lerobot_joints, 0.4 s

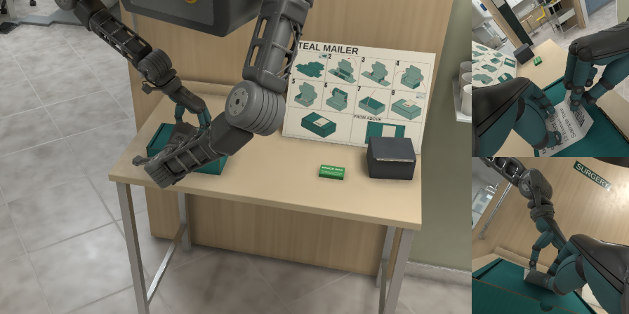R joints -45 12 -62 72 36 74 -39, -11 50 892, 66 33 -67, 69 9 72, 0, tips 15 41 124, 17 50 125, 6 45 63, -10 44 56. L joints 6 55 -97 126 160 36 -142, 42 67 882, -7 -3 -100, -35 94 -1, 31, tips 14 -23 124, 21 -70 125, 4 -68 124, -13 -71 122. Torso joints 558. Base. Camera -1040 -827 1807, 67 46 -59, 56 -83 -1
{"right_j1.pos": -44.6, "right_j2.pos": 11.9, "right_j3.pos": -62.1, "right_j4.pos": 71.5, "right_j5.pos": 36.4, "right_j6.pos": 73.6, "right_j7.pos": -39.1, "right_grip.pos": 0, "right_thumb_x.pos": 15.0, "right_thumb_y.pos": 41.3, "right_thumb_z.pos": 123.6, "right_index_x.pos": 16.8, "right_index_y.pos": 50.5, "right_index_z.pos": 125.3, "right_middle_x.pos": 6.2, "right_middle_y.pos": 44.6, "right_middle_z.pos": 62.5, "right_ring_x.pos": -10.0, "right_ring_y.pos": 43.5, "right_ring_z.pos": 55.9, "left_j1.pos": 5.6, "left_j2.pos": 54.9, "left_j3.pos": -97.3, "left_j4.pos": 125.7, "left_j5.pos": 159.9, "left_j6.pos": 36.4, "left_j7.pos": -141.6, "left_grip.pos": 32, "left_thumb_x.pos": 14.4, "left_thumb_y.pos": -23.0, "left_thumb_z.pos": 123.9, "left_index_x.pos": 21.1, "left_index_y.pos": -69.7, "left_index_z.pos": 125.1, "left_middle_x.pos": 4.0, "left_middle_y.pos": -68.3, "left_middle_z.pos": 123.8, "left_ring_x.pos": -12.6, "left_ring_y.pos": -70.6, "left_ring_z.pos": 121.6, "t1.pos": 557.8, "forward.pos": 0.0, "left.pos": 0.0, "turn_left.pos": 0.0}

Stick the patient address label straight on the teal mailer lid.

{"right_j1.pos": -44.7, "right_j2.pos": 12.0, "right_j3.pos": -62.1, "right_j4.pos": 71.8, "right_j5.pos": 36.4, "right_j6.pos": 73.4, "right_j7.pos": -39.3, "right_grip.pos": 0, "right_thumb_x.pos": 15.3, "right_thumb_y.pos": 37.5, "right_thumb_z.pos": 123.7, "right_index_x.pos": 16.6, "right_index_y.pos": 54.2, "right_index_z.pos": 125.5, "right_middle_x.pos": 6.2, "right_middle_y.pos": 44.7, "right_middle_z.pos": 62.4, "right_ring_x.pos": -10.0, "right_ring_y.pos": 43.6, "right_ring_z.pos": 56.0, "left_j1.pos": 5.5, "left_j2.pos": 54.6, "left_j3.pos": -97.2, "left_j4.pos": 124.4, "left_j5.pos": 159.7, "left_j6.pos": 35.4, "left_j7.pos": -141.2, "left_grip.pos": 17, "left_thumb_x.pos": 15.4, "left_thumb_y.pos": -33.7, "left_thumb_z.pos": 121.8, "left_index_x.pos": 21.1, "left_index_y.pos": -63.6, "left_index_z.pos": 124.4, "left_middle_x.pos": 4.0, "left_middle_y.pos": -68.0, "left_middle_z.pos": 124.8, "left_ring_x.pos": -12.6, "left_ring_y.pos": -70.9, "left_ring_z.pos": 121.6, "t1.pos": 557.1, "forward.pos": -0.1, "left.pos": 0.2, "turn_left.pos": 0.0}
